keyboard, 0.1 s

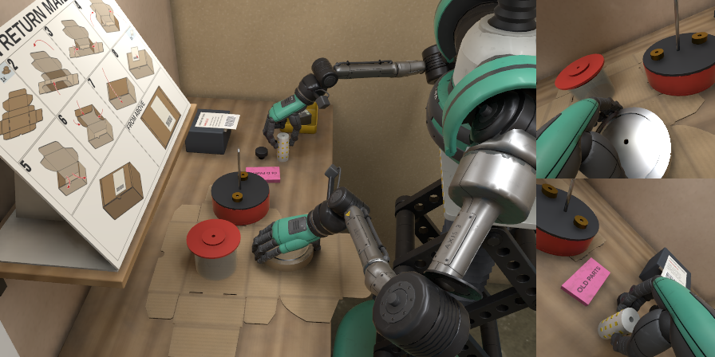R 40 783 1139, 0 100 -1, -100 0 -8, 26, tips 15 23 124, 24 65 125, 6 64 125, -10 41 66, -22 40 59. L 41 822 785, -4 96 28, 100 4 3, 96, tips 15 22 118, 21 -114 120, 4 -110 124, -12 -109 120, -28 -105 102. Base. Camera 839, 0 62 78, 100 0 0

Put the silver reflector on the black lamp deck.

R> r3 x17 thumb 0 5 -1 index 0 -1 0 middle 0 -2 -1 ring 0 0 -3 little 1 0 -3 L> r3 thumb 0 -5 2 index 0 4 2 middle 0 -3 -1
